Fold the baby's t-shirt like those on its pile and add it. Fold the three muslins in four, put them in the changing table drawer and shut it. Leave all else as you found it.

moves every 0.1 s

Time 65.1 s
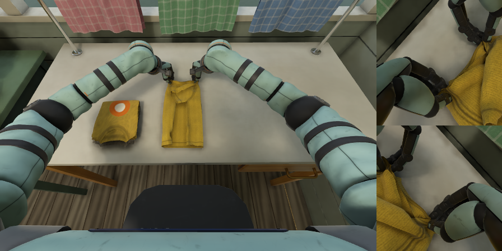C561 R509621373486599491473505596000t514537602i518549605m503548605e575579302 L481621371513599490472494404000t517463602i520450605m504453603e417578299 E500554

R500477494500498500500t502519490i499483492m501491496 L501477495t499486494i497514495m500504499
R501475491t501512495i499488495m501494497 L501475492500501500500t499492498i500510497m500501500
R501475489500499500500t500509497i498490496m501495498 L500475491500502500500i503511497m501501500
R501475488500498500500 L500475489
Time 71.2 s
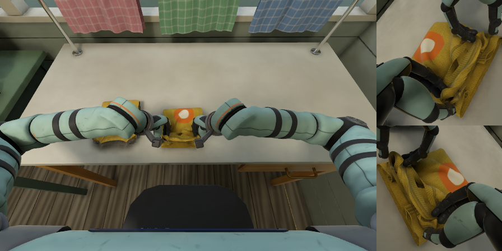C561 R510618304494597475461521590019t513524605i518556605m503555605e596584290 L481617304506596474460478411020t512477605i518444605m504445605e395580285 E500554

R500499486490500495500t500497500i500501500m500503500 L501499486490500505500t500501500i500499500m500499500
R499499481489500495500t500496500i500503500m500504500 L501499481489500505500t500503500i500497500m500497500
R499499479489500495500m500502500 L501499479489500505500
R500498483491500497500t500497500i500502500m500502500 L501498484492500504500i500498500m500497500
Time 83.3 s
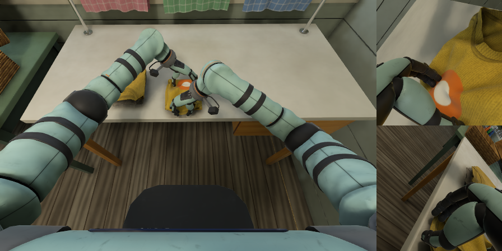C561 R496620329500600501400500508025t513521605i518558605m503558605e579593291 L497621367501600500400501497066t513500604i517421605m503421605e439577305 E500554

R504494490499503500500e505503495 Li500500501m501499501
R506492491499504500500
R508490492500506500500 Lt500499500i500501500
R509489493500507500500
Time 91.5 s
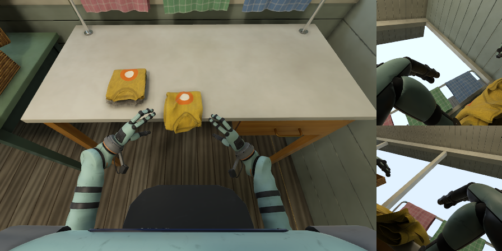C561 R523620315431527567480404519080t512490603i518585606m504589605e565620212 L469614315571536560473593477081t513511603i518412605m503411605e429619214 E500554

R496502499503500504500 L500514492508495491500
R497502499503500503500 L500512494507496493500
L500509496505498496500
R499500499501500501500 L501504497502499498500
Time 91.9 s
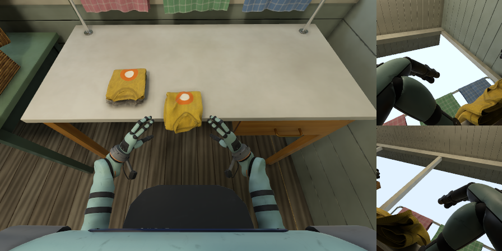C561 R522621315430521568485402515080t512490603i518586605m504590605e562620213 L469620313571521567484598485081t513511603i518412605m503411605e439620212 E500554

hold
hold
Ri500503499
hold
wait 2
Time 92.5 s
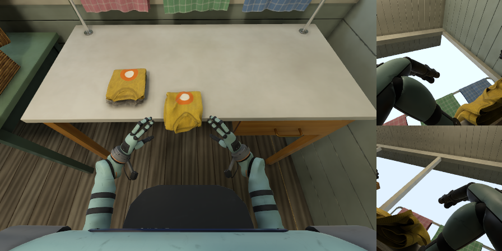C561 R522621314430520568485402514080t512490603i518587605m504590605e562620213 L469620313571521568485598485081t513511603i518412605m503411605e439620212 E500554

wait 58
L500499500
R498500501 L502501503501500500500
R495501503 L505503505
R491502506 L508504508
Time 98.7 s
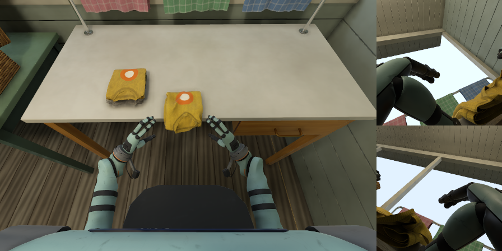C561 R521622315430520568485402514080t512490603i518587605m504590605e561620214 L470621314571520568485598486081t513511603i518412605m503411605e440620213 E500554

R489503508 L510505511
R488503510 L512505513
R487502511499500499500e497502511 L514503513
R485500511e501502512 L515501513e500502513
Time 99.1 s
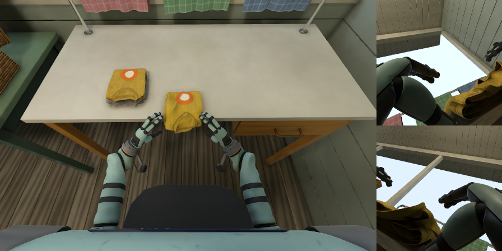C561 R515624320430521568485402515080t512490603i518587605m504590605e558621219 L476624320571520568485598486081t513511603i518412605m503411605e443621219 E500554

R485500511e502502513 L515500513e495502513
R486500511e500502514 L514499511
R487499510e500502513 L513499510
R490498508e501501511 L511498508
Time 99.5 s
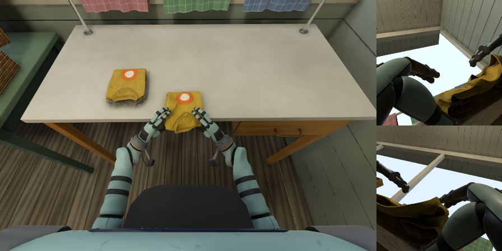C561 R509624325430521568485402515080t512490603i518587605m504590605e558622224 L482624326571520568485598486081t513511603i518412605m503411605e443622224 E500554

R492498506e502501508 L509498505e498500507
Re501500505 L505498502e496500504
hold
R499498499
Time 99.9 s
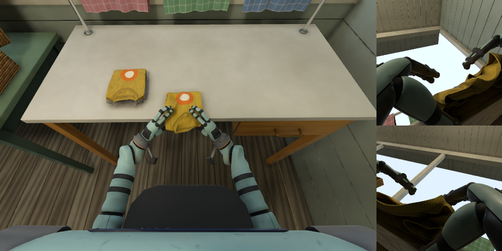C561 R507624327430522568485402515080t512490603i518587605m504590605e559622227 L484624327571520568485598486081t513511603i518412605m503411605e443622226 E500554

hold
L500499499
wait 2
L499499499
hold
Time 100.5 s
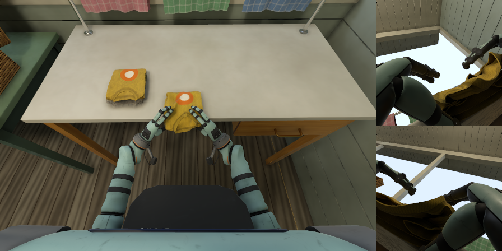C561 R507624327430522568485402515080t512490603i518587605m504590605e559622227 L484624327571520568485598486081t513511603i518412605m503411605e443622226 E500554

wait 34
Rt500502501i500499500m500497500 Lt500498501i500501500
R501499499 Lt500494502i500503501m500501500
Rt500504501i500498500m500497500 Lt500496501m500503500
Rt500506502i500501500m500499500 Li500501500m500505500
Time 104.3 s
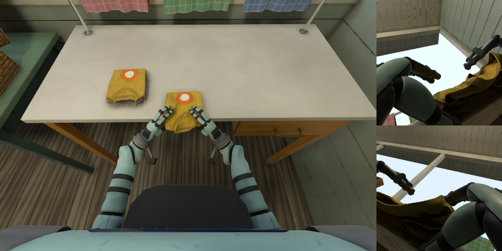C561 R507624327430522568485402515080t513492604i518583606m504587605e559622227 L483624327571520568485598486080t513506605i518416606m503412605e443622226 E500554

R500498499t500502501i500504499 Lt500492502i500504501m500503500
Rt500503501i500503499m500499500 Lt499500500i500497499m501500500
Rt500510502i500496501m500496501 Lt500498500i500496499m500501500
Rt500501500i500499500m500497500 Lt500491501i500501500m500504500
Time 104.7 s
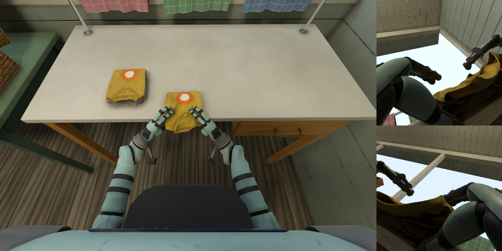C561 R507624327430522568485402515074t513498606i518584606m504585605e559622227 L483624327571520568485598486075t513503605i517417606m504415605e443622226 E500554

Rt500499500i500499500m500499500 Lt500500499i500499499m500503500
Rt500509501i500493501m500496500 L500498498t500502499i500501499m500502500
Rt500499499i500499500m500498500 Lt500499500i501500500m500502500
Rt500505501i500497501m500497500 L500499499t501485501i500509502m500507500
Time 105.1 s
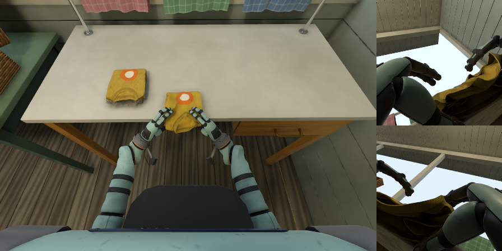C561 R507624327430522568485402515066t513502606i518579607m504582606e559622227 L483624327571520568485598486071t513502605i517418606m503418605e443622225 E500554

Rt500492498i500505499m500500499 Lt500502500i500501500m500501500
Rt500499500i500501500m500499500 Lt500506499m500498500
Rt501511501i500493501m500495500
Rt501525500i499484501m500491500
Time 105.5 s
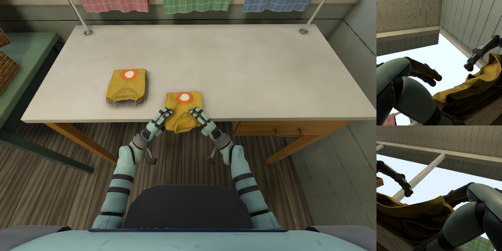C561 R507624327430522568485402515069t512499606i518582606m504580605e559622227 L483624327571520568485598486068t513501605i518420606m503419605e443622226 E500554

Rt501523499i500485501
Rt499488498i500508498m500503500 Lt500498500i500502500m500503500
R500498499t498486498i501504498m500495500 Lt500495501m500502500
Rt498488498m500499500 Lt500501500i500499500m500501500
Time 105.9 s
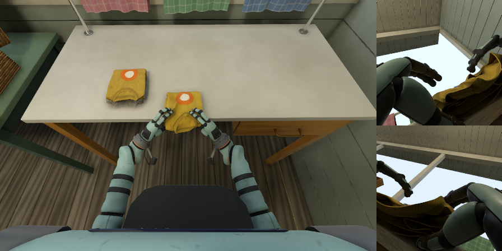C561 R507624327430522568485402515055t513507606i518575607m504575605e559622227 L483624327571520568485598486067t513501605i518421606m503420605e443622226 E500554

Rt500493499i500503499m500503500 L500498499t500497500i500501500m500501500
Ri500506500m500507500 Lt500486501i500509501m500505500
Ri500505500 Lt501474499i500517500m500509499
Lt500503499i500499499m500499500
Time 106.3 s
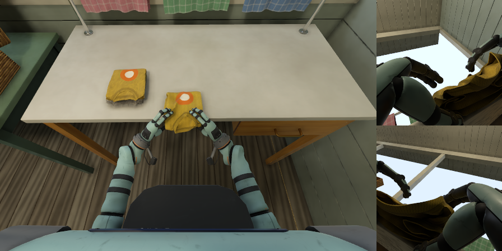C561 R507624327430522568485402515065t513501605i518578606m504578605e559622227 L483624327571520568485598486049t513489606i518429606m504425605e443622225 E500554

Lt499512498m500496500
R500499499 Lt499517498
Lt500507499i500496500
Rt500502500i500498500m500497500 Lt500499500i500501500m500501500
